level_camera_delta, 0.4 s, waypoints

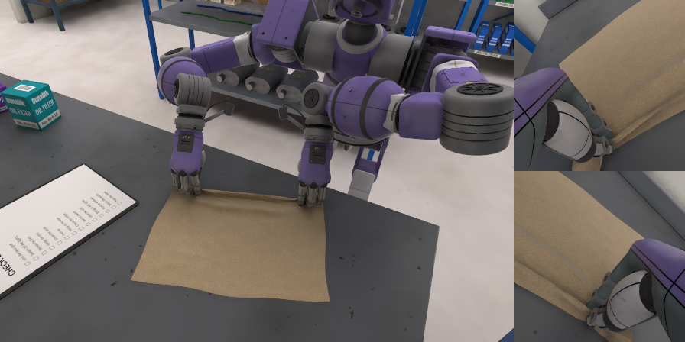R -129 548 571, 0 100 0, -11 0 -99, 0, tips 14 38 126, 21 51 126, 4 49 126, -13 47 121. L 121 549 543, 0 100 0, 11 0 99, 0, tips 15 -38 125, 22 -51 126, 4 -48 125, -13 -47 122. Camera 564, 2 65 76, 100 -2 0

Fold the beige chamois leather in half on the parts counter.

R499482494501500500500t502523493i499490496m501494497r500500500 L500482494500500499500t502481493i499511496m500503498r500500500
